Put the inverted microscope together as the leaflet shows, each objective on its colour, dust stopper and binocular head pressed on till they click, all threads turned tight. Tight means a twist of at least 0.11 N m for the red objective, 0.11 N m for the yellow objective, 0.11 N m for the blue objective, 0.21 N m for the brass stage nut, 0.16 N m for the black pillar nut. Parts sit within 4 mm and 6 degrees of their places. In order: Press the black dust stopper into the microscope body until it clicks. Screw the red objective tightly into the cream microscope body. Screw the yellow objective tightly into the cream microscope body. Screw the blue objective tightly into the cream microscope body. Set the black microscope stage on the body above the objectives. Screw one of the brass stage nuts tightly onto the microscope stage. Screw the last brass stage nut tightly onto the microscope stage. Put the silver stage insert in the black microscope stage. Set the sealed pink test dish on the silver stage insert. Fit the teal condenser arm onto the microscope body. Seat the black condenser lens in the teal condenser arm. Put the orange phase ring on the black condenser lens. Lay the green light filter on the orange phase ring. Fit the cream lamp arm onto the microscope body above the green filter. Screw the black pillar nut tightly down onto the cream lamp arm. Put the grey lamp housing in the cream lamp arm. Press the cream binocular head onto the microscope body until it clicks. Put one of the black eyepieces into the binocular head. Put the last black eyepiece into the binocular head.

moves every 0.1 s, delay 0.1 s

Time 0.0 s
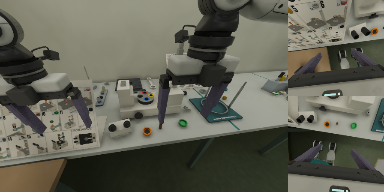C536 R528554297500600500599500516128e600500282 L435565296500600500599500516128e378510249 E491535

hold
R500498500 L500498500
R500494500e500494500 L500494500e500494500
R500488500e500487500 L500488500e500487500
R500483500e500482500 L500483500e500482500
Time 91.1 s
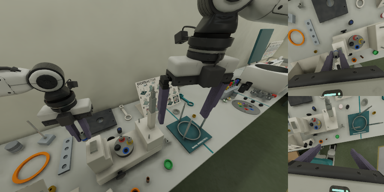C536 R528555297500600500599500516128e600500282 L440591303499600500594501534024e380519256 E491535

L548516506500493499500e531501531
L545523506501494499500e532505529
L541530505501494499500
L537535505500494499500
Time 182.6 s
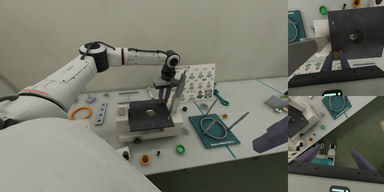C542 R570551256500600500581500441128e610496194 L528606351500600500400500500026e454532335 E536542

L500499500500510500500
hold
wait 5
L500498500500500500510
L500498500500496500507
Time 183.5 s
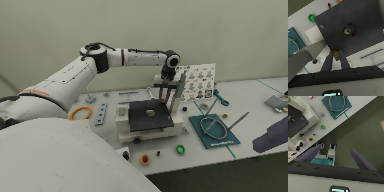C542 R570551256500600500581500441128e610496194 L528606351500600500401500517026e454532335 E536542

L500498500500478500500e502496500
L500498500500458500500
L500498500500450500500
L500498500500449500500e502497500
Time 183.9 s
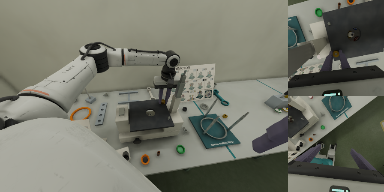C542 R570551256500600500581500441128e610497194 L528606351500600500401500484026e454532335 E536542

L500498500500448500500
L499500499500448501500
L499502499500449501500e501496499
L500501500500449500500
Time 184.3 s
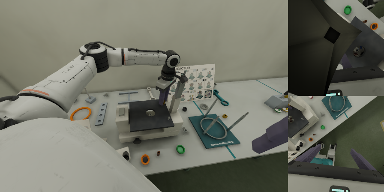C542 R570551256500600500581500441128e610497194 L528606351500600500443500418033e455531335 E536542

L500499500500448500500
L500499500499452500487
L500501500499471500500
L500501500500494500500
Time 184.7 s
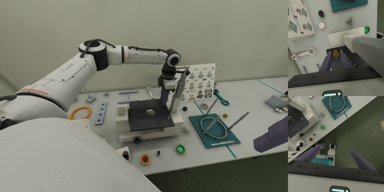C542 R570550256500600500581500441128e610496194 L528605351500600499521499402033e455530335 E536542

L500500500500521500500e501497500
L500500500500542500500
L500500500500550500500
L500500500500552500500e499502500
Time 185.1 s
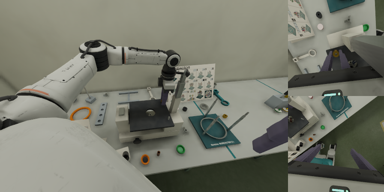C542 R570551256500600500581500441128e610497194 L528606351500600500481500402026e455531335 E536542

L500500500500552500500
L500500500500552500500
L500500500500552500500e499501500
L500500500500551500500
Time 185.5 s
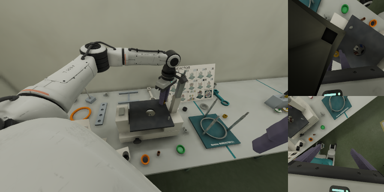C542 R570551256500600500581500441128e610497194 L528606351499600500422500437026e455531335 E536542

L500500500500551500500e499500500
L500500500500548500510
L500500500500530500506
hold
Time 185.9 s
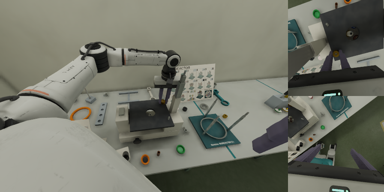C542 R570551256500600500581500441128e610497194 L528606351500600501400500509026e455532335 E536542

L500500500500502500500
hold
hold
L500500500500496500500
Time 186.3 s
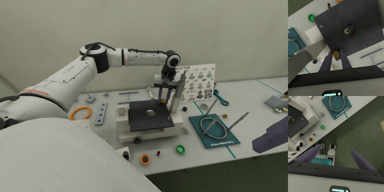C542 R570551256500600500581500441128e610497194 L528606351500600501402500518032e454532335 E536542

L500500500500478500500
L500500500500458500500e502498500
L500500500500450500500
L500500500500449500500e499496499
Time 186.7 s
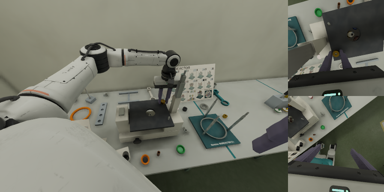C542 R570551256500600500581500441128e610497194 L528606351499600500401500484032e455532335 E536542

L500500500500448500500
L500499500500448500500
L500499500500448500500e500497500
L500501500500449500500
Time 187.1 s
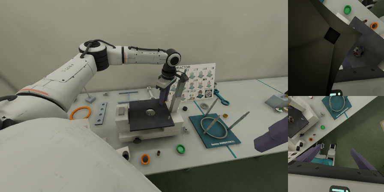C542 R570550256500600500581500441128e610496194 L527605351499600500450500413032e455529335 E536542

L500501500500449500500
L499501500500452500500e500498500
L500499500500470500500
hold
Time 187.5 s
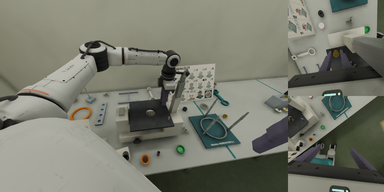C542 R570551256500600500581500441128e610497194 L527606351500600500515500401032e455530335 E536542

L500500500
L500500500500500500488
hold
hold
hold
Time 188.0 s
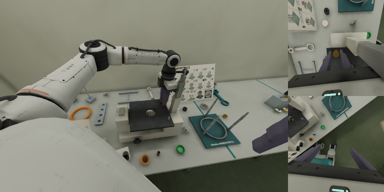C542 R570551256500600500581500441128e610497194 L528606351500600500524500403032e455530335 E536542

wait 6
L500501500
hold
hold
L500501500500522500500
L500501500500544500500
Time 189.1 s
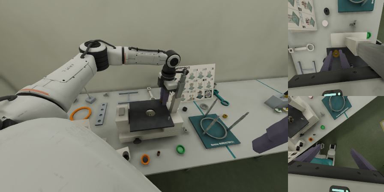C542 R570551256500600500581500441128e610497194 L528606351500600500524500403027e455530335 E536542

L499501500500551500500e499500500
L500500500500496500500
L501500500500474500504
hold
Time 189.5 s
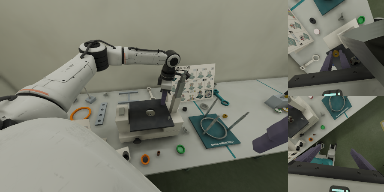C542 R570551256500600500581500441128e610496194 L528605351500600500494500400026e455530335 E536542

hold
L500500500500499500504
L500500500500500500500
L500500500500516500500
L500500500500537500500
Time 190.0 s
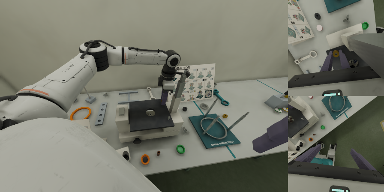C542 R570551256500600500581500441128e610496194 L528605351500600500486500401026e455530335 E536542

L500500500500549500500
L500500500500551500500
L500500500500535500500e500499500
L500500500500513500504
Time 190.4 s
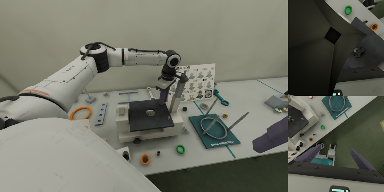C542 R570551256500600500581500441128e610496194 L528605351500600500430500429026e455531335 E536542

hold
L500500500500502500504
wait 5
L500500500500501500512
hold
hold
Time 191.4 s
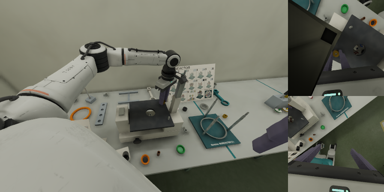C542 R570551256500600500581500441128e610497194 L528606351500600500428500430026e455531335 E536542

hold
hold
L500500500500501500500
hold
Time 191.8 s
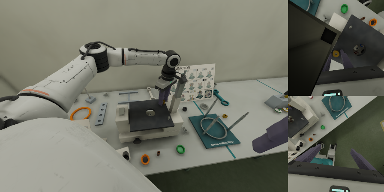C542 R570551256500600500581500441128e610497194 L528605351500600500428500431038e455531335 E536542

hold
L500490500
L500479499
L499471496
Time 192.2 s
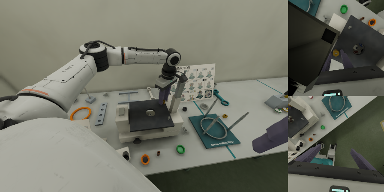C542 R570551256500600500581500441128e610497194 L528602351500600500427500431038e455531335 E536542

L497468491500501500500
L495462487
L494458483500502500500e492479497
L492459478e492479497
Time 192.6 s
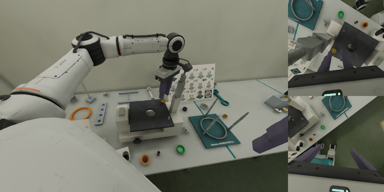C542 R570551256500600500581500441128e610496194 L526587346500600501427501432038e452525334 E536542

L489463473499502501500e491483497
L487474466499502500500e488486497
L485487459499502500500
L484499456
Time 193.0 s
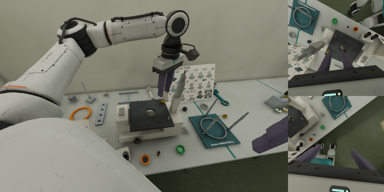C542 R570551256500600500581500441128e610497194 L521573333500600501424501434038e447517333 E536542

L484509457499502501500
L486518461
L488523466499502500500e494505501
L492521475
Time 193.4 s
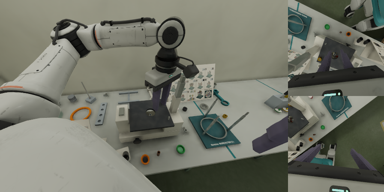C542 R570551256500600500581500441128e610497194 L514578315500600501423500437038e442517333 E536542

L495515485
L497508493
hold
hold
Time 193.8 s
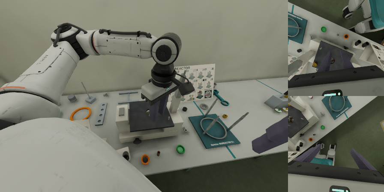C542 R570551256500600500581500441128e610497194 L512583309500600500422500437038e441519333 E536542

hold
B500500498
B500500491
B499500481
B499500471
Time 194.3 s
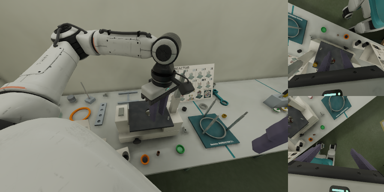C542 R570551256500600500581500441128e611497194 L512583309500600500422500437038e441519333 E536542

L501500499 B499500462
B498500454
R501500499 B498500447
B498500440
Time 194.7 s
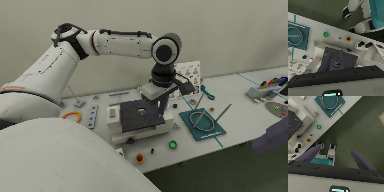C542 R570551256500600500581500441128e610497190 L512584309500600500422500437038e444519334 E536542

L501500500 B498500434
L501500500500501500500 B497500429
B497500425
B497500423
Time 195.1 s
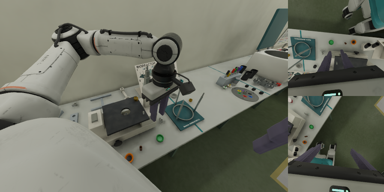C542 R570551256500600500581500441128e610497189 L513584309500600500422500438038e445519334 E536542

B497501422
B497501422
B498500424
B498500427
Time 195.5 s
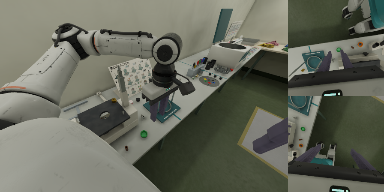C542 R570551256500600500581500441128e611497193 L513583309500600500422500438038e442519333 E536542

B497500430
B497500435
B498500442
B499500449
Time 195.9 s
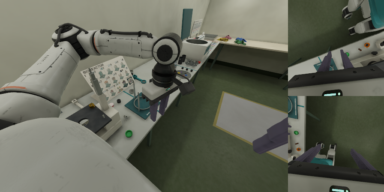C542 R570551256500600500581500441128e611497193 L513583309500600500422500438038e442519333 E536542

B499500456
B499500465
R499500500 L499500500 B499500474
B499500484
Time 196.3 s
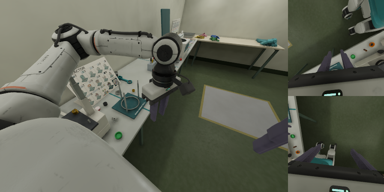C542 R570551256500600500581500441128e610497193 L512583309500600500422500438038e441519333 E536542

R499500501 L499500501500499500500 B500500493
L499500500 B503500499
R500500501 B508500502
B515500503
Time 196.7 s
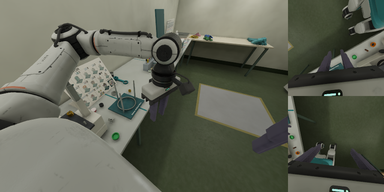C542 R570551256500600500581500441128e611497194 L512583309500600500422500437038e441519334 E536542

B521500503
B528500504
B534500505
B539500505
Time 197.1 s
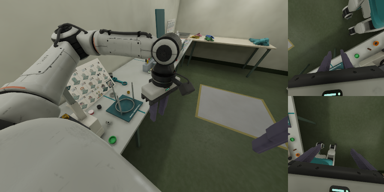C542 R570551256500600500581500441128e611497194 L512583309500600500422500437038e441519334 E536542

B544501506
B549501507
B553500508
B557500509
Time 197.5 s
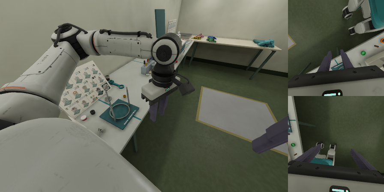C542 R570551256500600500581500441128e611497194 L512583309500600500422500437038e441519334 E536542

B561501509
B564501509
B567501510
B569500511
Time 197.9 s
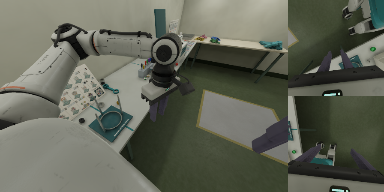C542 R570551256500600500581500441128e610497194 L512583309500600500422500437038e441519333 E536542

B570500510
B570501510
B570501511
B570501511
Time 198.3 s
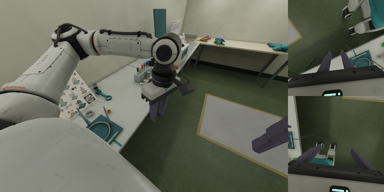C542 R570551256500600500581500441128e610497194 L512583309500600500422500437038e441519333 E536542

B570501510
B569500510
B566500510
B563501509
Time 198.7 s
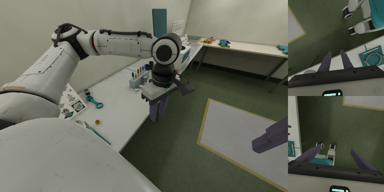C542 R570551256500600500581500441128e612497197 L512584309500600500422500437038e443519336 E536542

B560501509
B557500509
B553500508
B548500507
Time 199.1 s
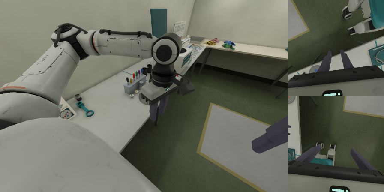C542 R570551256500600500581500441128e610497194 L512584309500600500422500437038e441519333 E536542

B542500506
B537501505
B532501505
B527500504
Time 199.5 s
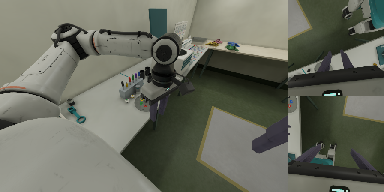C542 R570551256500600500581500441128e610497194 L512583309500600500422500437038e441519333 E536542

B520500503
B514500502
B507500501
hold
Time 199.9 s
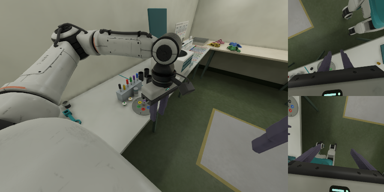C542 R570551256500600500581500441128e610497194 L512584309500600500422500437038e441519333 E536542

hold
hold
B501500503
B502500508
